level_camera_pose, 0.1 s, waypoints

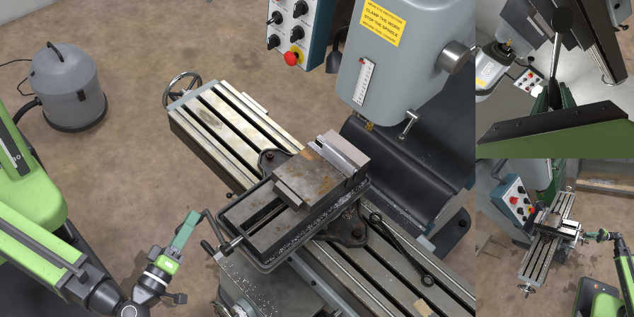R -99 1002 580, 47 -19 86, -32 87 36, 26. Camera 2047, 1 80 60, 100 -1 0
R475751395547481586468587536026

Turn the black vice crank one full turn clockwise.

R479746390553473580453569554020
